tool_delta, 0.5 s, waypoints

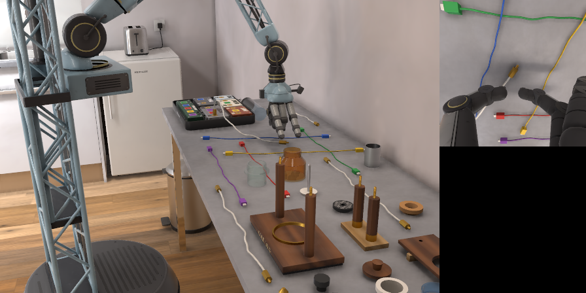R 192 540 1691, 1 100 -4, 23 -4 -97, 20, tips 0 -23 158, 30 123 158, 0 20 160, -30 125 157. Base. Camera 599, -1 33 94, 100 3 0

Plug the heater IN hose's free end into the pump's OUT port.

R500494510483557530501t500500500i500501499m500500500r500500500 B500500500
